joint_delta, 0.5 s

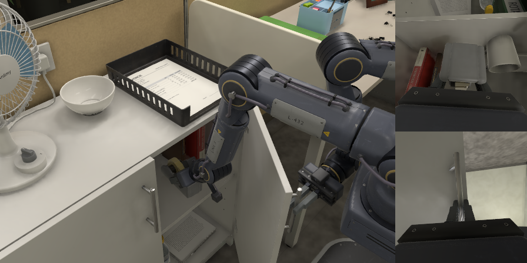R joints -45 99 -16 114 -35 -91 -10, 267 172 693, 15 95 -27, -99 16 0, 12. L joints 6 84 -17 79 -17 -30 1, 632 217 576, 70 -10 -71, 14 99 0, 58. Torso joints 468. Camera 8 794 1450, 54 -56 -63, -72 -70 0

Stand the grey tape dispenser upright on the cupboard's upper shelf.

R500504503495496497499488 L508684496198560621507490
